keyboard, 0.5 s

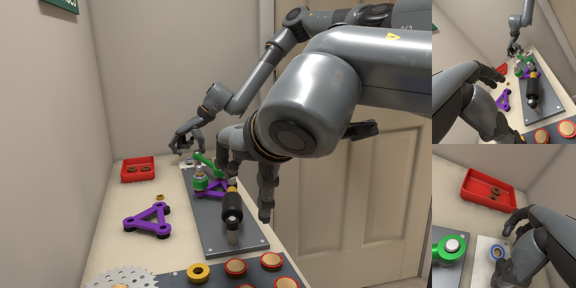R -109 362 995, -2 99 -12, -98 0 18, 23, tips 17 20 108, 26 74 109, 6 44 75, -13 40 66. L 34 212 440, -12 94 31, 35 33 -87, 96, tips 17 13 122, 29 -106 123, 6 -108 124, -13 -40 67. Base. Camera 395, -2 31 95, 100 5 0

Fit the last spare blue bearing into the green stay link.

R> f13
